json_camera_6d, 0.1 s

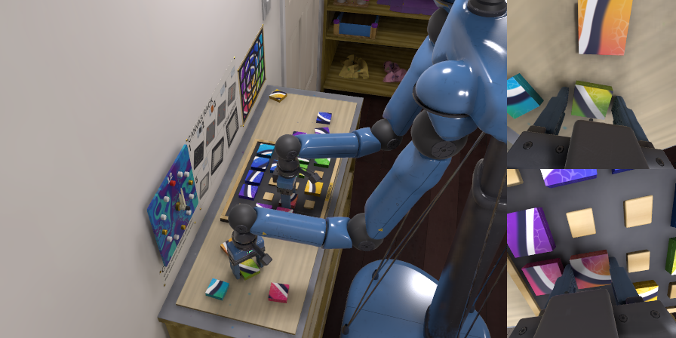R 112 94 1683, 6 70 71, 30 -69 66, 50. L -16 285 1520, 6 70 71, 87 -38 31, 67. Base. Camera 1299, -6 -70 -71
{"right": {"position": [0.112, 0.094, 1.683], "rotation": [-0.954, -0.172, 0.247, 0.296, -0.688, 0.663], "gripper": 0.050}, "left": {"position": [-0.016, 0.285, 1.520], "rotation": [-0.484, -0.601, 0.636, 0.873, -0.379, 0.306], "gripper": 0.067}, "base": [0.000, 0.000, 0.000]}

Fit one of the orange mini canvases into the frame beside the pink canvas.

{"right": {"position": [0.113, 0.094, 1.683], "rotation": [-0.954, -0.172, 0.247, 0.296, -0.688, 0.663], "gripper": 0.065}, "left": {"position": [-0.016, 0.285, 1.520], "rotation": [-0.484, -0.601, 0.637, 0.873, -0.379, 0.306], "gripper": 0.046}, "base": [0.000, 0.000, 0.000]}
